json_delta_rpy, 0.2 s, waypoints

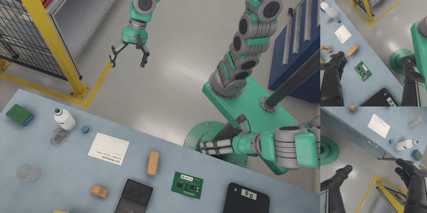R 503 -413 249, 41 16 -90, 87 -36 33, 100, tips 0 -59 146, 12 59 147, -12 59 147. L 414 12 250, 15 -52 -84, -97 8 -22, 126, tips 0 75 145, 12 -74 147, -12 -74 147. Camera 737 59 943, -29 -33 -90, -82 58 6

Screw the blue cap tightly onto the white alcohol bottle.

{"right": {"position": {"x": 52.3, "y": 7.7, "z": -18.1}, "rotation": {"roll": -7.4, "pitch": -0.3, "yaw": 9.0}, "grip": 0.72, "thumb": {"thumb_x": 0.0, "thumb_y": 5.6, "thumb_z": 0.0}, "index": {"index_x": 0.0, "index_y": -5.0, "index_z": 0.0}, "middle": {"middle_x": 0.0, "middle_y": -5.0, "middle_z": 0.0}}, "left": {"position": {"x": 0.1, "y": 0.1, "z": 0.0}, "rotation": {"roll": -0.1, "pitch": 0.1, "yaw": 0.0}}}
